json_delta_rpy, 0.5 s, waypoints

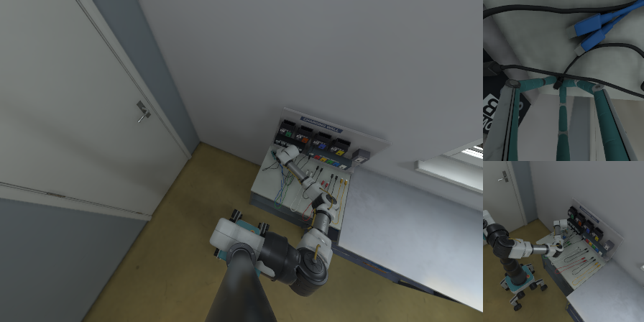R 689 36 773, 29 35 -89, -77 63 0, 9, tips 0 -23 199, 4 2 200, -6 2 201. Base. Camera 37 20 1942, 38 18 -91, 41 -91 0

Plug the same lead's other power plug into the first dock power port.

{"arm": {"position": {"x": 0.4, "y": -0.5, "z": 23.6}, "grip": 0.32, "thumb": {"thumb_x": 0.0, "thumb_y": 36.4, "thumb_z": -14.6}, "index": {"index_x": -41.8, "index_y": -23.6, "index_z": -29.0}, "middle": {"middle_x": 45.7, "middle_y": -24.5, "middle_z": -31.2}}, "base": {"forward": 0.0, "left": 0.1, "turn_left": 0.0}}
